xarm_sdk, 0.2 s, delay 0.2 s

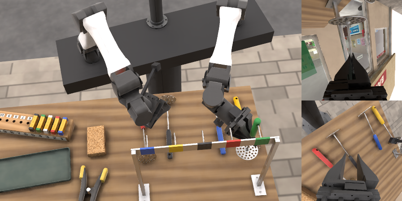R 419 -98 133, -1 47 -88, 78 55 28, 32. L 653 117 168, 83 51 -22, -50 86 9, 3. Camera 1116 -246 1228, -55 8 -83, 26 96 -8
right.set_servo_cartesian([419.3, -98.3, 133.4, 162.4, -21.8, 131.9])
right.set_gripper_position(361)
left.set_servo_cartesian([653.3, 117.2, 167.6, 158.3, 76.5, -170.8])
left.set_gripper_position(32)

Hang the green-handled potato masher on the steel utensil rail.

right.set_servo_cartesian([419.2, -98.3, 133.4, 162.4, -21.8, 131.9])
left.set_servo_cartesian([669.6, 111.6, 166.2, 162.9, 76.6, -165.6])
left.set_gripper_position(0)
